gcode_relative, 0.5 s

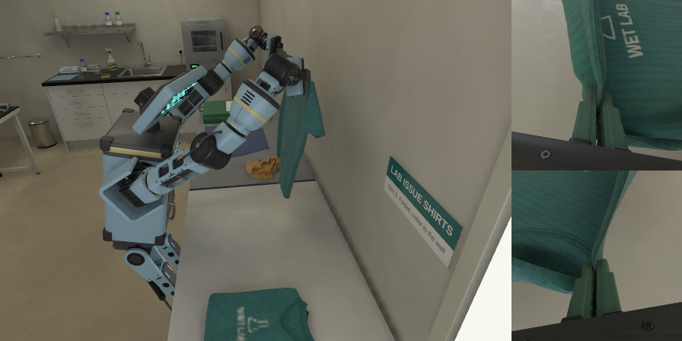R 618 -155 749, 53 75 -39, 1 45 89, 3. L 622 243 751, 53 -76 -37, -7 39 -92, 4. Base. Camera 363 -1228 1042, 6 86 -50, 100 -9 -3

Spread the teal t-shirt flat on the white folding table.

T1 G91 G1 X22.0 Y-15.1 Z-21.2 A0.1 B-3.3 C-4.4 S4.1
T2 G91 G1 X22.7 Y-21.1 Z-20.2 A-1.5 B-1.4 C5.8 S3.1
M100 (base) 0.5 0.1 0.0
